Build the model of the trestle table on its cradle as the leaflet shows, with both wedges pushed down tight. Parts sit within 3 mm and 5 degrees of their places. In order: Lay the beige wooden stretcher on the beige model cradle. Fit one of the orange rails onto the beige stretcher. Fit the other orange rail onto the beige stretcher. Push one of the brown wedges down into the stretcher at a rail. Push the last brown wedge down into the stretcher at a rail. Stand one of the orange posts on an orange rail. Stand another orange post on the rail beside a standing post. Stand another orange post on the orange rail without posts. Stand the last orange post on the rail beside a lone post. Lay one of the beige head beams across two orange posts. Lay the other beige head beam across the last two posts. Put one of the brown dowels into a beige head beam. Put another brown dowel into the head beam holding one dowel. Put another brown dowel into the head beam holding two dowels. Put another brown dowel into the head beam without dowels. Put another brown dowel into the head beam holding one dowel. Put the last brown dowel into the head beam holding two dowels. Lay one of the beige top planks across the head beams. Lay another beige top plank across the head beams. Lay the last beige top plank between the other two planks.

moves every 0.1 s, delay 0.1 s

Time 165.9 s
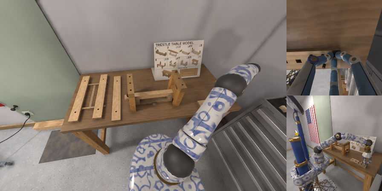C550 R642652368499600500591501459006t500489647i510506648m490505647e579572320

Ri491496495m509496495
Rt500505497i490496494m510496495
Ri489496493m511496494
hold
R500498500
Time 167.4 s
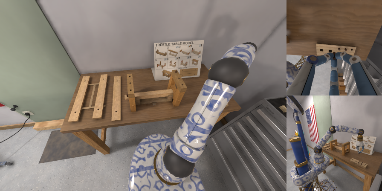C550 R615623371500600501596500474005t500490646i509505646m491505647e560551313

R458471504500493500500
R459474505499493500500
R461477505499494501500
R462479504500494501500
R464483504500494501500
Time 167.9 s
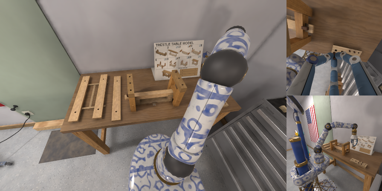C550 R592609373500600501599500487005t500490646i509505646m491505647e547542306

R465485504499494501500
R468488504499494500500
R469489503500495500500
R469490503500495501500
R470491503500495501500
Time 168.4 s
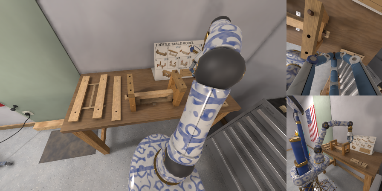C550 R573601375500600500600500498005t500490646i509505646m491505647e540538301

R471492503500495500500
R470491503500495500500
R470491504500495500500
R472493504500495500500
R481502502
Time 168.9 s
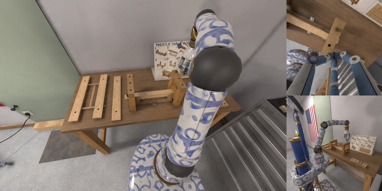C550 R557597376500600501600500508005t500490646i509505646m491505647e535537298

R491510501500499501500
R497508500
hold
hold
hold
hold
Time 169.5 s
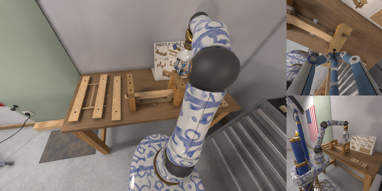C550 R553599377500600500600500510005t500490646i509505646m491505647e534536297

hold
R500501500
R501503500
R501505500
R501506499
R500505499
R500505500
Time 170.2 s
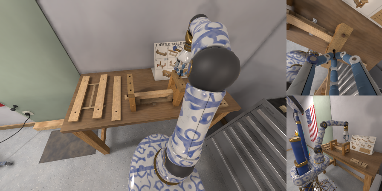C550 R553601376499600500600500510005t500490646i509505646m491505647e534536297

R500505500
R500505500
R500504500
R500504500
R500504500
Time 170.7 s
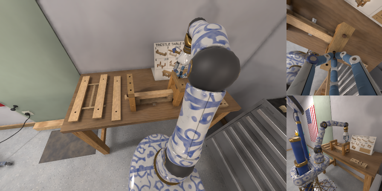C550 R553604377500600500600500509005t500490646i509505646m491505647e534536297

R500504500
R500505501
R499505501
R499505500
R500505500
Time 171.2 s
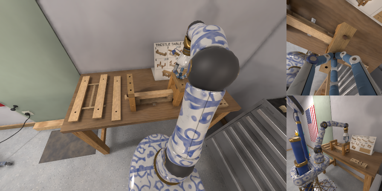C550 R553607377499600500600500509005t500490646i509505646m491505647e534536298

hold
hold
Rt500501501i498500501m501500500
Rm502500500
Rt500502501i496499501m503500500
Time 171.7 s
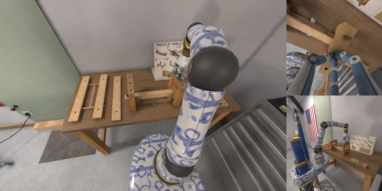C550 R553608377500600500600500509005t500489646i510505647m490505647e534536298

Rt500504500i495498500m505500499
Rt500505499i494498498m507499497
Rt500505497i493498496m508498496
Rt500503498i496498497m505498497
Rt500499500i499499500m500499500
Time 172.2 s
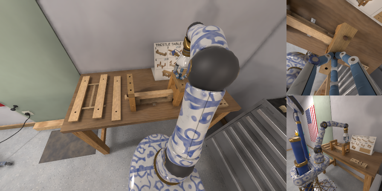C550 R553608377500600501600500510005t500490648i509506648m490506648e534536298

Ri501500501m499500501
Rt500498501i501501501m498501501
Rt500498500i502501500m498502500
Rt500497500i503502500m497502500
Rt500492499i507504499m494504499
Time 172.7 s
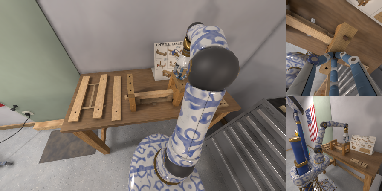C550 R553608377500600501600500509008t500488648i510506648m488506648e534536298

Rt500489499i510506499m491506499
R500497500t500490499i509506499m491506499
R500486500t500495499i504503499m493504499
R506479498500501500500t500501500i499500500m501500500
R521482494500504500500t500503500i498498500m504498500
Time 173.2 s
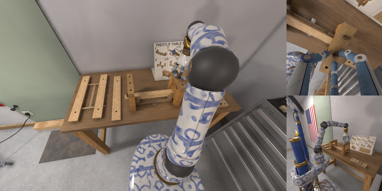C550 R553605377500600501600500510030t500477646i520512646m479512646e534536298

R538491491500507500500t500503500i498498500
R551505489500510500500
R556516487499512500500m501499500
R556521486499512500500
R552522487500510500500
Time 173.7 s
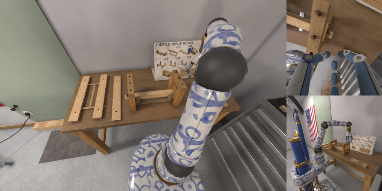C550 R574604372499600500600501494023t500480646i517510646m483510646e539537299

R546523488500509500500
R542524489500509499500
R539525491500508499500
R535524492500507499500
R532523492500507499500
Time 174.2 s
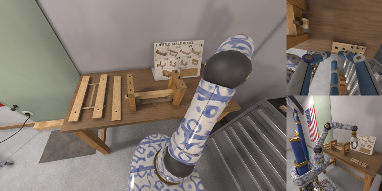C550 R600617366498600500597501477023t500480646i517510646m483510646e549542305

R529523493500506499500
R527523493500505499500
R526522494500505499500
R524520494501505500500
R523520495501505500500
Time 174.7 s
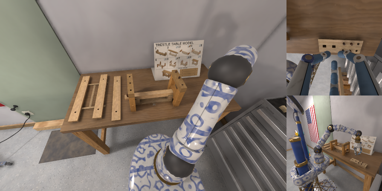C550 R616630362499600499594501466023t500480646i517510646m483510646e557548310

R522521494500505499500
R522521494500504499500
R523520495500504499500
R522519495500504499500
R518517495500504500500
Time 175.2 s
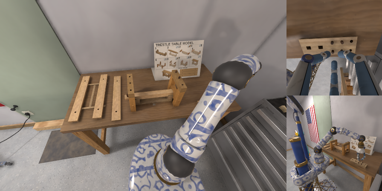C550 R629642359499600500590501457023t500480646i517510646m483510646e566555314

R513512496500503500500
R507506498
hold
hold
hold
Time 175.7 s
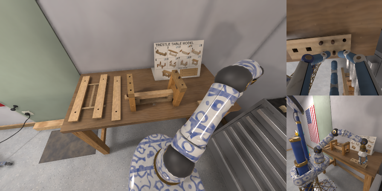C550 R635647357499600499589500454023t500480646i517510646m483510646e571560316

hold
R500504500
R500509500501501500500
R500510501
R499508501
R499505500
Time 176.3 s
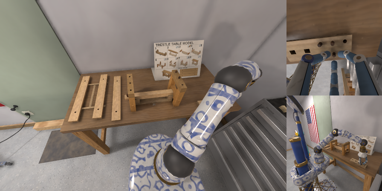C550 R635650358499600500588501453023t500480646i517510646m483510646e571560316

hold
hold
hold
Rt500510501i493496501m506496501
Rt500510501
Rt500508500i493496500m507496500
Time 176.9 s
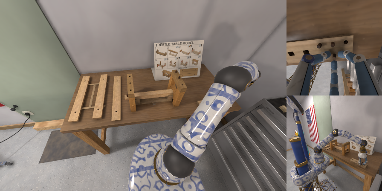C550 R635652357499600500588501453020t500482647i516509647m484509647e571560316

Ri495498499m505497499
Rt500501499i496498499
Rt500502498i494497498m504498499
Ri493496497m506498498
Rt500503497i492496496m508497497
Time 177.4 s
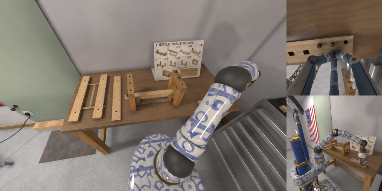C550 R635652357499600500588501453007t500489647i510506648m489506647e571560316

Rt500504498i491496495m509497496
Rt500505498i490496494m511497495
Rt500506499i489496494m512497494
hold
R500498500
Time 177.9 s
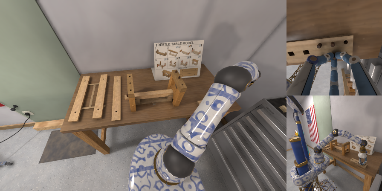C550 R635652357499600500588501453005t500490646i510505647m490505647e571560316

R500492500t500499500i499499500m501499499
R498484500i498499499m502498498
R488476501500498500500t500500499i496498498m503497497
R477471502500495500500i494498497m505497496
R466465502500493500500t500503498i493498496m507497496
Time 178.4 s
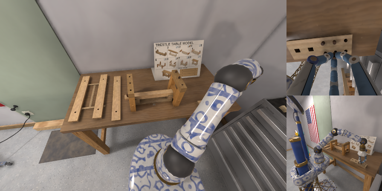C550 R632645358499600501589501454007t500489647i510505647m490505647e568557315

R459460502500493500500t500504498i492497496m509498497
R456459502500492500500
R456460503499492501500
R457462503499492501500
R458466502499492501500
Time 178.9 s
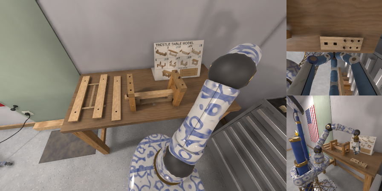C550 R611624359500600501595500467005t500489646i510505647m490505647e552543305

R460470502499492501500
R461474503499493501500
R462478503500493501500
R464481502500493501500
R466483503499494500500
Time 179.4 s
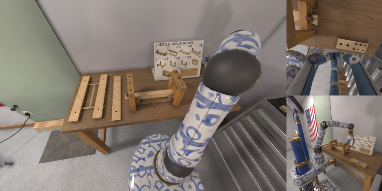C550 R589608360500600501598500482005t500489646i510505647m490505647e541536294

R467486503499494500500
R469488502500494501500
R470490501500494501500
R470490502500494500500
R470490503500494500500
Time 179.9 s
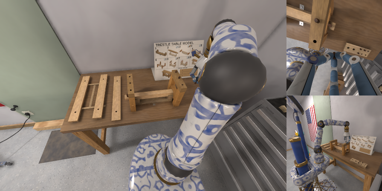C550 R571601361500600501600500493005t500489646i510505647m490505647e536533287

R470490502500495501500
R472492502499495501500
R481501501499496500500
R491510501
R496508501
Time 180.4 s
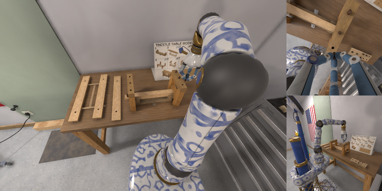C550 R556597362501600500600499503005t500489646i510505647m490505647e533532284

hold
hold
hold
R501501499
R501504499
R501505500
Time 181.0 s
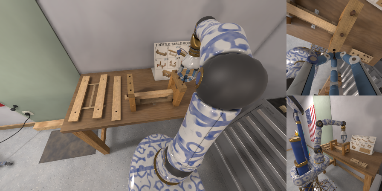C550 R555599362500600500600500503005t500489646i510505647m490505647e533532284

R500505500
R500505500
R500505500
R500505500
R500505500
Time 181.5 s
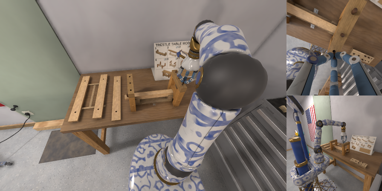C550 R555602362500600500600500503005t500489646i510505647m490505647e533532284

R500504500
R500504500
R500504500
R500505500
R500505500
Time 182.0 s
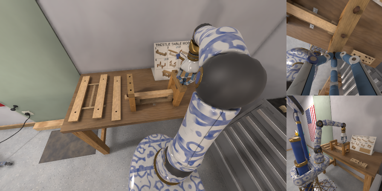C550 R555605362500600500600500503005t500489646i510505647m490505647e533532284

R500505500
R500505500
R500504500
hold
hold
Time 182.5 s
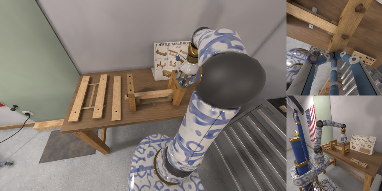C550 R555608362500600500600500503005t500489646i510505647m490505647e533532285

Rt500501500i499500500m501500500
Rt500501500
Rt500499500i501500500m499500500
Ri501500499m499500499
Rt500498499i501501499m499501499
Rt500497500i502502500m498502500
Rt500494500i505504500m494504500
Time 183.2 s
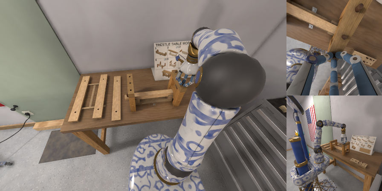C550 R555608362500600500600500503009t500487646i512506647m488506647e533532285

R500498500t500494500i505503500
R500489500t500496500
R503481500i502501500
R515480500500503500500
R529486501500507501500
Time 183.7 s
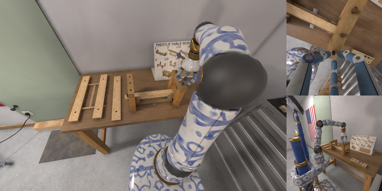C550 R556602362500600500600500503022t500481646i517509647m483510647e533532284

R543500502500510501500
R553513503500512500500
R556520503500513500500
R553522502500513500500
R547524501500511499500
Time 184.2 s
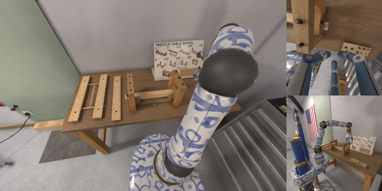C550 R582606364498600500598502482022t500481646i517510647m483510647e539535294

R542525502500510499500
R539525502500509499500
R536525502501508499500e520512515
R532524502501507499500
R529524501500507499500
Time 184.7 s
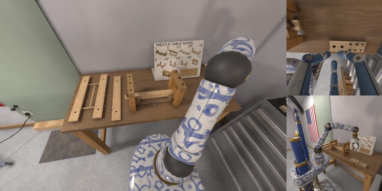C550 R604620365499600500593501464022t500481646i517510647m483510647e549542305

R527523501500506499500
R525522501501506500500
R523521502501505500500
R523521501500505499500
R522520501500505499500
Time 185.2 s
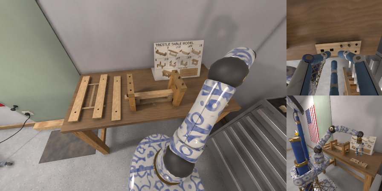C550 R619632366499600500589501454022t500481646i517510647m483510647e559551313

R521520501501505499500
R521521501501505499500
R521520501500505500500
R519517501500504500500
R515514501501503499500
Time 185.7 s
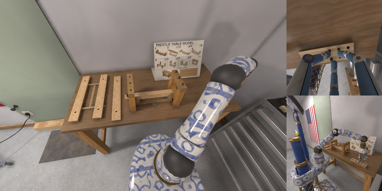C550 R631644366499600500584501445022t500481646i517510647m483510647e568560318

R508507500501502499500
R502502500
hold
hold
R500505500
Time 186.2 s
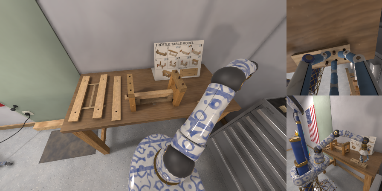C550 R634647366499600500582501443022t500481646i517510647m483510647e571563319

R499510500
R499510500
R499508500
R500505500
hold
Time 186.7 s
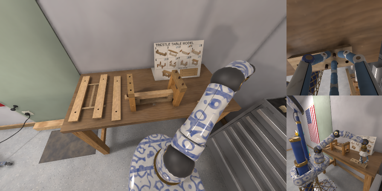C550 R633651366499600500582501443022t500481646i517510647m483510647e571564320

R500500500
hold
Rt500509500i493496500m507496500
hold
Ri493496500m508496500
hold
Rt500502500i496498499m504498499
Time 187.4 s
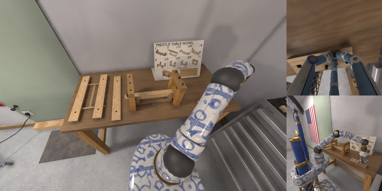C550 R633651366499600500583501443008t500489647i511506647m489506647e571565320

Ri495497498m505498498
Rt500504499i493497497m507497496
Ri492496496m508496495
Rt500505498i490496495m509496494
Rt500505497i489496494m510496494
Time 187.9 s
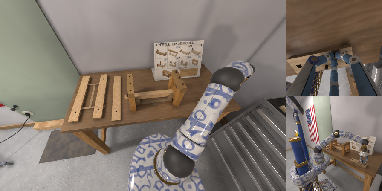C550 R633651366499600500583501443006t500490647i510505647m490505647e571565320

hold
hold
hold
R500492500
R500482500
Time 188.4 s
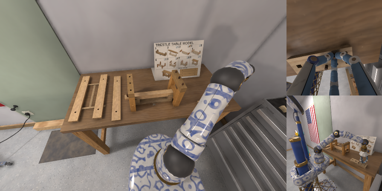C550 R634651366499600500583501443005t500490647i509505647m490505647e571565320

R500471500
R496463501500499500500
R481459502500496500500
R466457503500492500500
R454460504499489500500
